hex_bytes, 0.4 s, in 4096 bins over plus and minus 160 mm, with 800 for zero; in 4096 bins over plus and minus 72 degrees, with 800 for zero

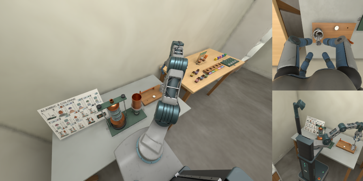R 307 555 720, 0 100 0, -97 0 25, 54, tips 0 -36 158, 36 0 158, 0 36 157, -36 0 157. Base. Camera 838, 0 75 67, 100 0 0

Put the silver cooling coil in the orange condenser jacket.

83180FA17800800800BEF80080A8007FD8008008007FD800805800800800800800
